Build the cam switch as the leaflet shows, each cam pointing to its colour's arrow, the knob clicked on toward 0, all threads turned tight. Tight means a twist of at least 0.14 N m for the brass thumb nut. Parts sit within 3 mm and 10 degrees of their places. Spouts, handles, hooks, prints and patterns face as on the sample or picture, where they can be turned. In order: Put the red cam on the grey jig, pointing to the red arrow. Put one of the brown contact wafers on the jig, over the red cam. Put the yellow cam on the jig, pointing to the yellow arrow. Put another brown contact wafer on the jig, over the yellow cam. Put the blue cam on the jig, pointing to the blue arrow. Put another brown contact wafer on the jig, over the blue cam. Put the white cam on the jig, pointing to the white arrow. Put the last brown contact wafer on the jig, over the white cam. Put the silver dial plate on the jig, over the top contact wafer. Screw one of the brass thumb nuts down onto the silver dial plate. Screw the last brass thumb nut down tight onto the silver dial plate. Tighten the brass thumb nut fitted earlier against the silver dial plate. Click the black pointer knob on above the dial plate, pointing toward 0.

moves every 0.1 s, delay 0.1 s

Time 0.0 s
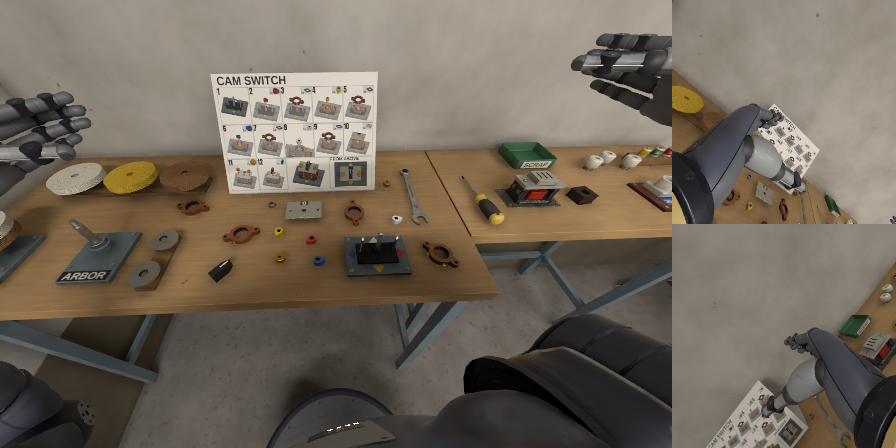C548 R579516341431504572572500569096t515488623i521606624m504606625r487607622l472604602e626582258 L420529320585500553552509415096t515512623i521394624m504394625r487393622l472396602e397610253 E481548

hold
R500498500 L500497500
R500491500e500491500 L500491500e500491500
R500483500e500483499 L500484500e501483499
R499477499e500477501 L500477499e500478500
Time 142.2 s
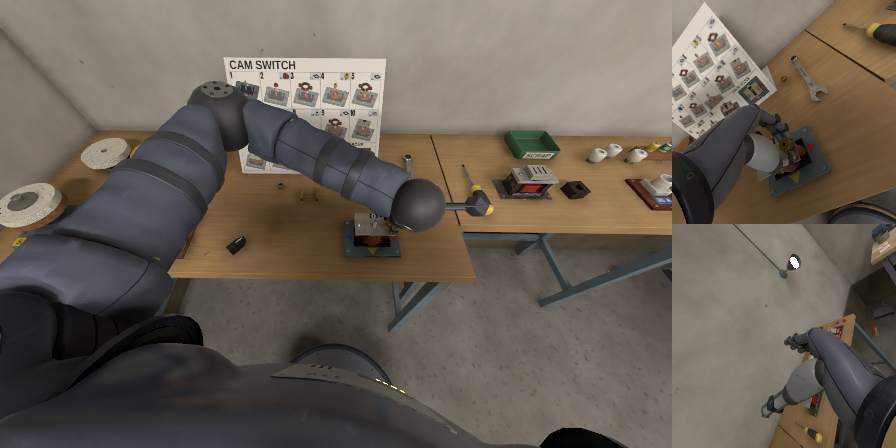C556 R624514283480504598598500520096t515488623i521606624m504606625r487607622l472604602e619580188 L530610330500600500500500400017t515468625i524437626m507435626r490460566l479461559e456549336 E514556

L500500500500521500500t501492497i499505498m499506497e482492502
L499500500499536500500t502481493i498509496m499511495r500500497l500500498
L498500499500547500500t503472488i497513495m499515494e456491501
L498500499500552499500r500500497l501500497
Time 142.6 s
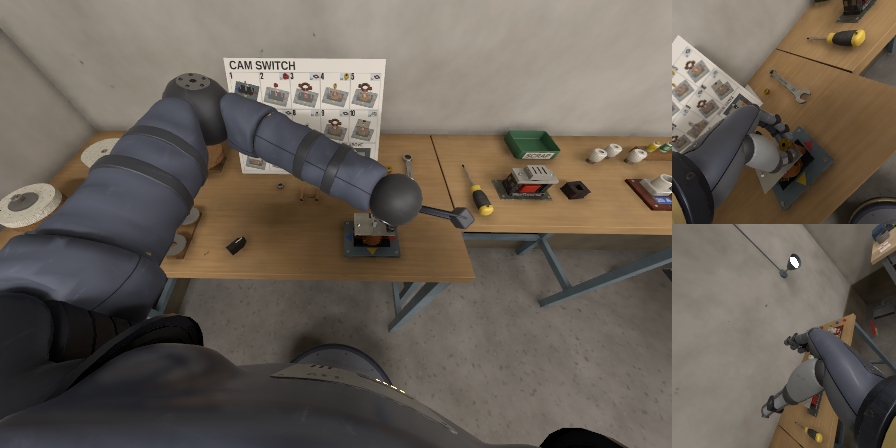C556 R624514283480504598598500520096t515488623i521606624m504606625r487607622l472604602e619580188 L530611330499600499461499408013t516466624i524439625m506437625r490459564l479461558e449547337 E514556

L499500500500551499500t502475489r500500497e459490496
L499499500500547500500t501475489l501499498e469483496
L499500500500543500500r500500497l500500498e482479496
L499500500499538500500
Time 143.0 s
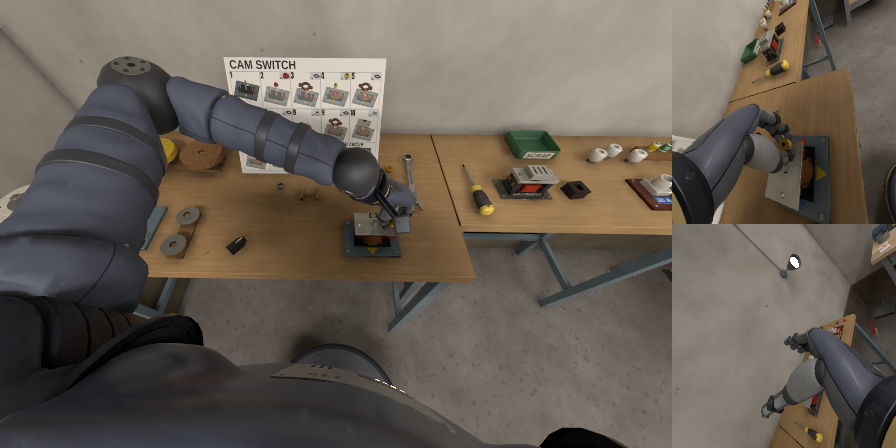C556 R624514283480504598598500520096t515488623i521606624m504606625r487607622l472604602e619580188 L530611330499600500410499457012t517465624i524439625m505437625r490460561l479460555e432542335 E514556

L499499500499532500500t499476490r500499497l500500498
L500499501500530499500
L500500501500531499500t498481493i498510497m501511496r500499498l500499498e499515501
L500499501500533500500t498482493r500499498e500539503
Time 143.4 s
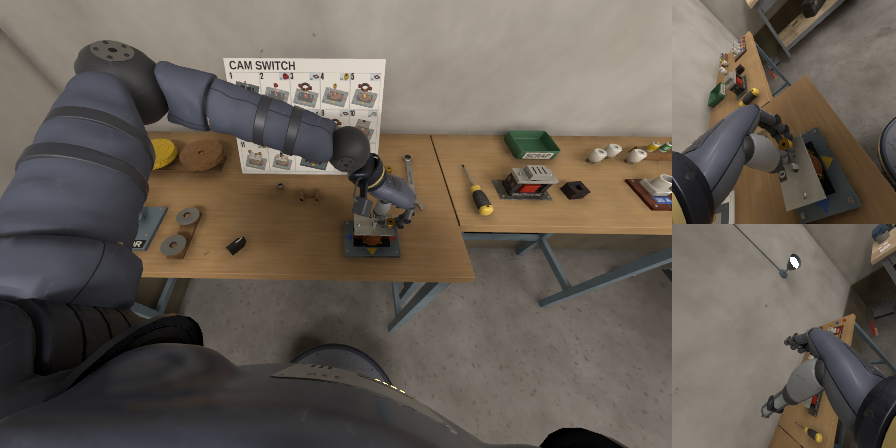C556 R624514283480504598598500520096t515488623i521606624m504606625r487607622l472604602e619580188 L529611330500600500400500505012t517465624i524439625m505437625r490459558l478460553e430537335 E514556

L500499501500535500500t498479492i498511496m500512495l500499498e503550502
L500500501500539500500t499476490i498512496m500513494r500499499l500499499
L500500501500546500500t499478491i498510496m500512495r500499499l500499499
L500500501500551500500t500476490i497511496m500513494
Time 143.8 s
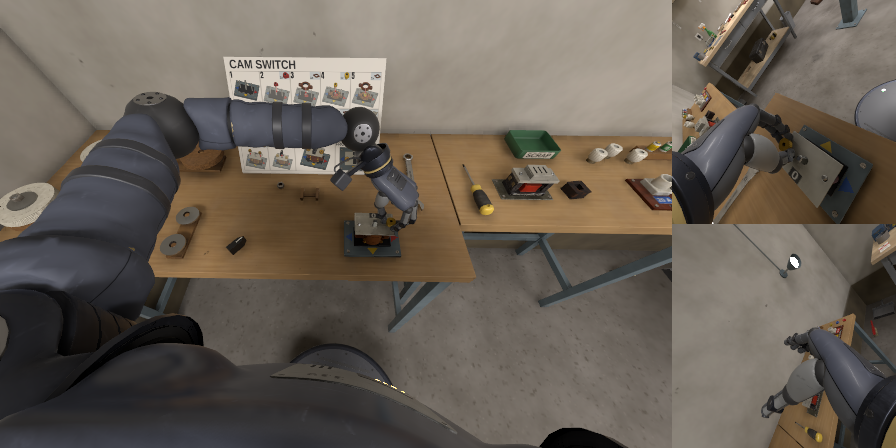C556 R624514283480504598598500520096t515488623i521606624m504606625r487607622l472604602e619580188 L529610331500600500417500556012t515466624i524440625m506437625r490458556l478459551e432553336 E514556

L501500501500553500500t499479491i497510496m499512494
L501500501500553500500t500476490i498511496m499513494e552500499
L501500500501553500500t500475489i498512495m500514494e553490497
L502499500501553501500
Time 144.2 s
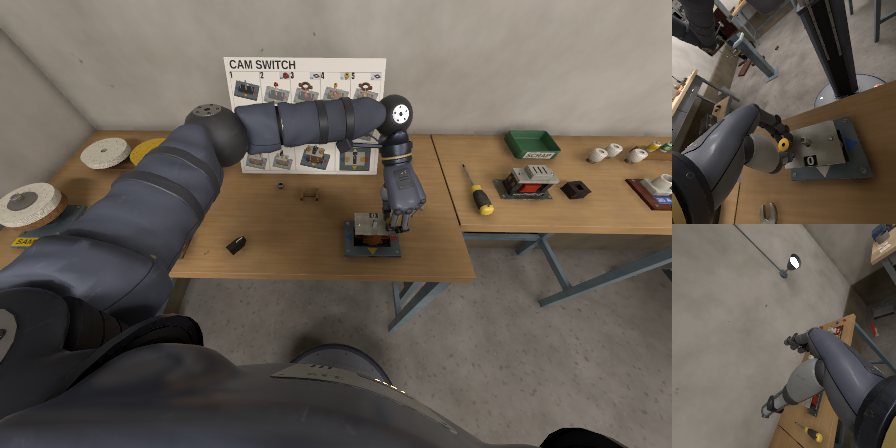C556 R624514283480504598598500520096t515488623i521606624m504606625r487607622l472604602e619580188 L530610331501600499481501598012t516466624i524440625m506437625r490457556l478458551e451557336 E514556

L502499500501553501500i497511496e549491490
L501499500501546501500
L501499499501533501500
L501499499501520501500
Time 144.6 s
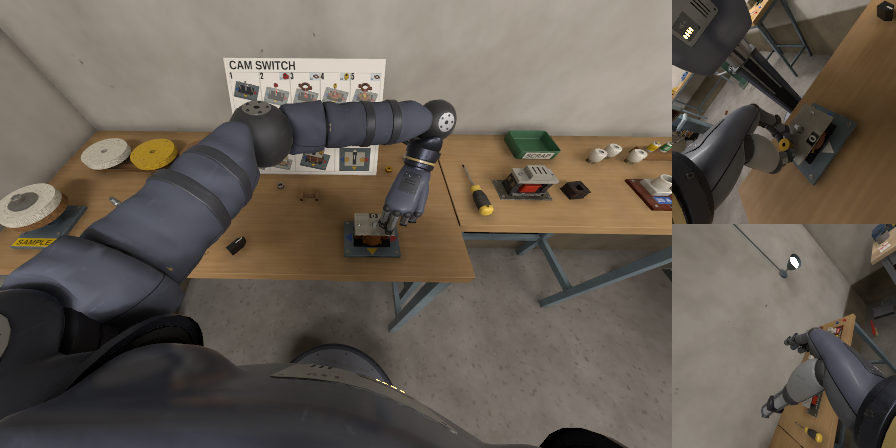C556 R624514283480504598598500520096t515488623i521606624m504606625r487607622l472604602e619580188 L530611331501600499549501587012t516466624i524440625m507437625r490457556l478458551e470554332 E514556

hold
hold
L500496499501497500500t499479492i498510496m499511495
L500494499501489500500t499492498i499504499m500504499
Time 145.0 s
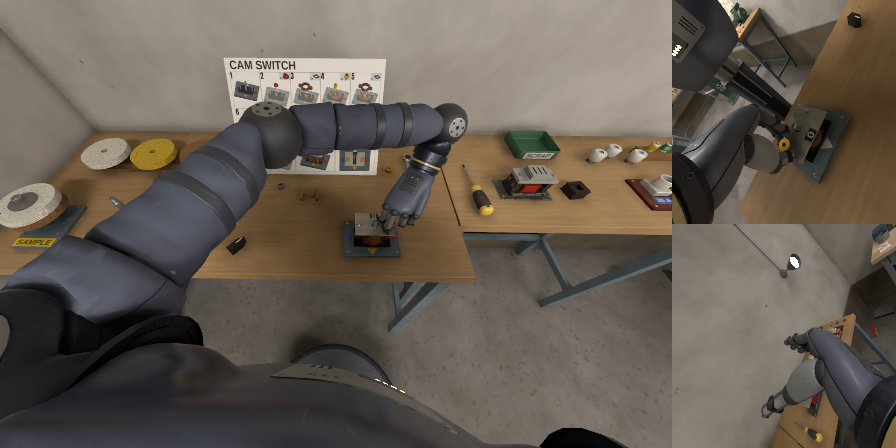C556 R624514283480504598598500520096t515488623i521606624m504606625r487607622l472604602e619580187 L530611331500600499558501581013t516466624i524440625m507437625r490457556l478458551e474554331 E514556

L499494499501472500500t500501500i500499500m500499500e480498507
L499495499502456501500t501502500i500498500m500498500e468498510
L499496499501449501500t501502499i500497499m500497499e458501510
L498499500500448500500t501503500i500496500m500497500e451505508
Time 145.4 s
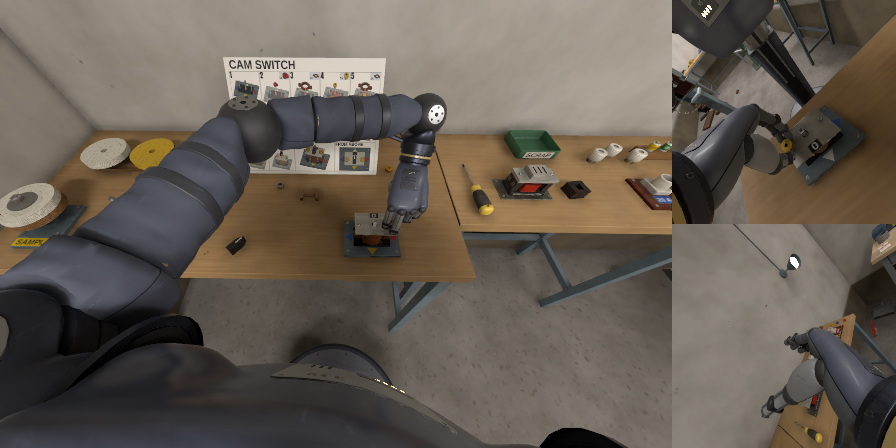C556 R624514283480504598598500520096t515488623i521606624m504606625r487607622l472604602e619580188 L530609331500600500523500597017t515469624i524438625m507435626r490457556l478458551e465553334 E514556

L498500500500448499500t500506500i500494500m500496500r500502503l500501501
L498501499500447500500r500502506l501502505e447500502
L499501499500447500500m499499500r500501505l501501504
L499500499500449499500t500501500r500500503l501502504e458487498
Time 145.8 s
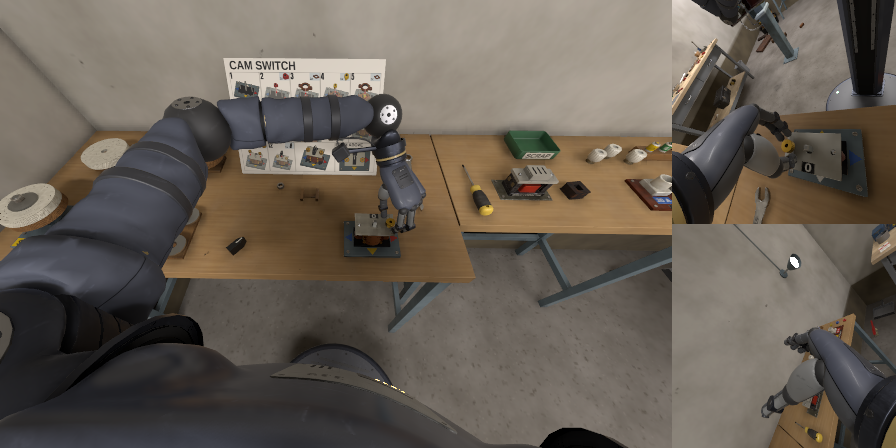C556 R624515283480504598598500520096t515488623i521606624m504606625r487607622l472604602e619581187 L530609331499600500440499580028t515475624i524432625m507431626r490459560l478460554e444555336 E514556

L499501498500454499500r500500502l500501504e467476498
L500500499501459500500r500500502l500501504
L500500499501463500500r500500502e489468497
L500500499500466499500r500500502
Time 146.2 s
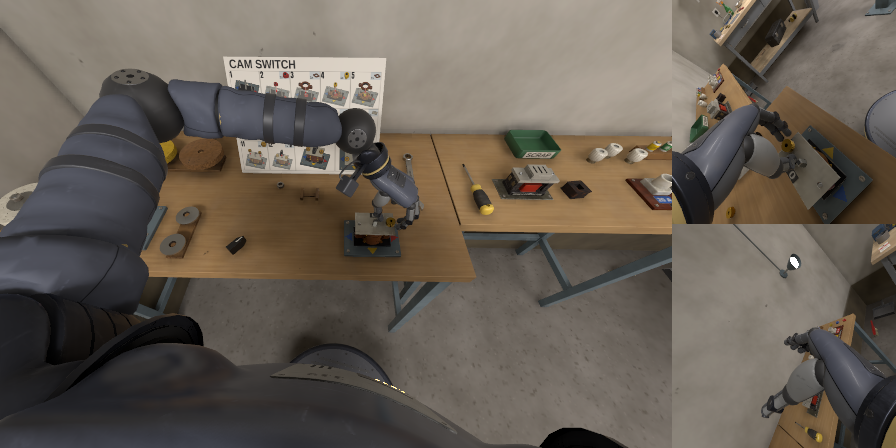C556 R624514283480504598598500520096t515488623i521606624m504606625r487607622l472604602e619580188 L530608331499600501403499525029t514475624i524431625m506431626r490459563l478461559e430545335 E514556

L499501497499468500500r500500502e498488498
L500501496499468500500t505500501e500501500
L500501496500465500500t509501501r500500502e503507502
L501500495500462500500t514501502
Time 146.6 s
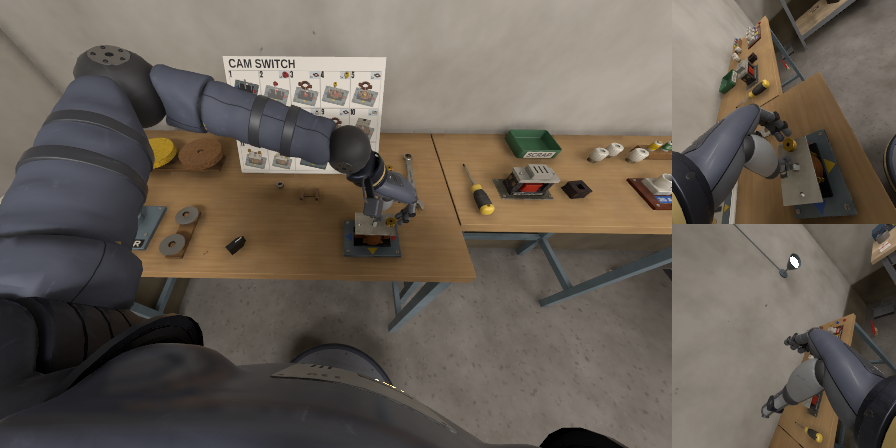C556 R624514283480504598598500520096t515488623i521606624m504606625r487607622l472604602e619580187 L529609331500600500403500477027t504473623i524431625m506431626r490459565l478461559e428539334 E514556

L502500493499459500500t517503502
L503500491499453500500t521505503e531510505
L504499489500448500500t524507503e544509505
R503500495 L504499495501446501500t511505501e552509502
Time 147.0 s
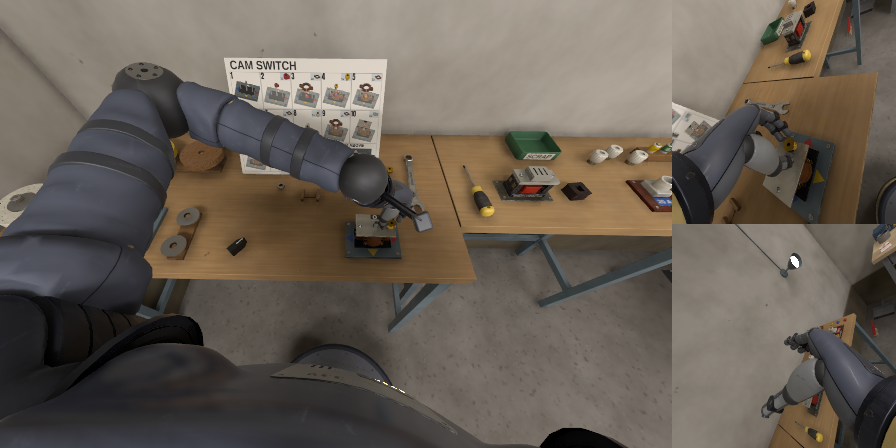C556 R624515283480504598598500520096t515488623i521606624m504606625r487607622l472604602e619580187 L530610330501600499435499424028t517474625i524431625m506431626r490459566l478461559e436543335 E514556

L503500500501450501500t496501500e548510500
R499500503 L499505502500463501500t493499499
L498506502500477501500t494492499i500505500m500507499
L499504500500487501500t497490500i500509501m500508500
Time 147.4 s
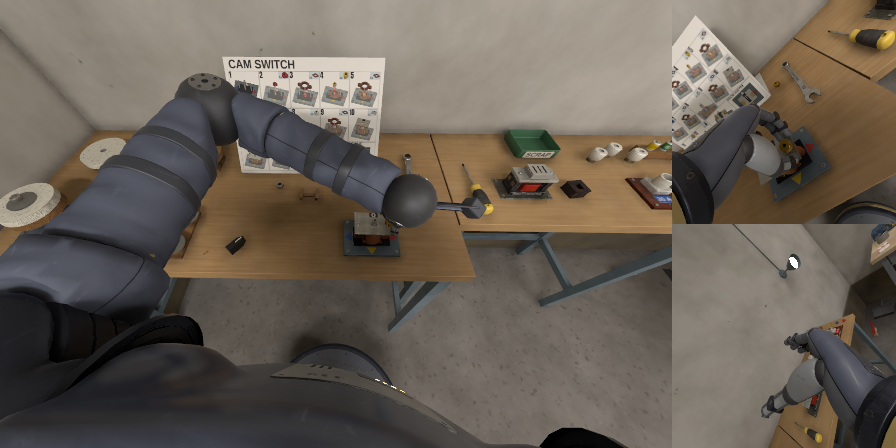C556 R624514283480504598598500520096t515488623i521606624m504606625r487607622l472604602e619580188 L530609330501600500488500401029t518476625i524431625m506431626r490459566l478461559e453547336 E514556

Lt499492498i499503499m500504498r500500499
L500500499500507501500t501484495i498506498m500507497r500500497l501499498
R500500500 L500500500500520501500t502478491i498509496m500512494e484492502
L499500500500535500500t501487496i499506498m500509497r500500497l501499497
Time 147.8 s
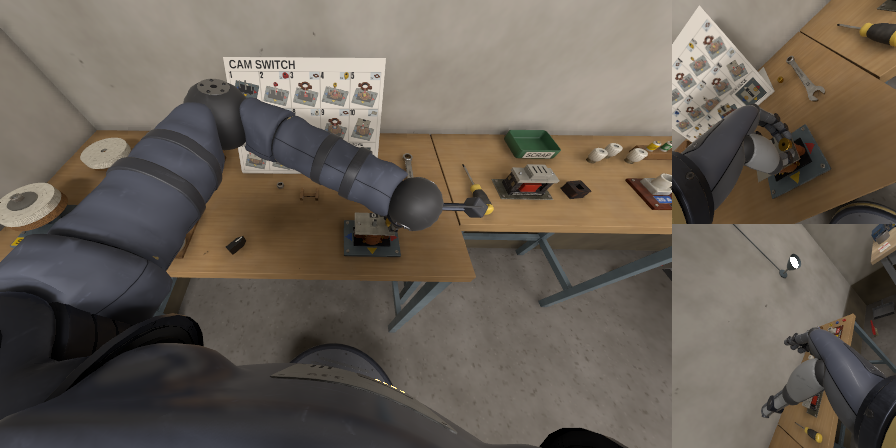C556 R624514283480504598598500520096t515488623i521606624m504606625r487607622l472604602e619580188 L530610330500600500491500400014t516466623i523437625m506436625r490459565l479461558e455548336 E514556

L499500500500546500500t501485495i500507498m500510497r500500497e456489502
L498499500500551500500l500500498
L499500500500551499500t500484494m499510496r499500497l500500498e456489497
L499500499500547499500t500481493i498508498m499511496l500500498
